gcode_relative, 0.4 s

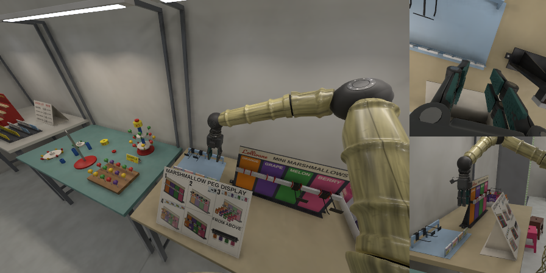R 753 -59 217, -2 0 -100, -38 -92 1, 40. Base. Camera 139 -1 760, 84 0 -55, 0 -100 0

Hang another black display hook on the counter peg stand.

G91 G1 X82.4 Y42.8 Z-26.4
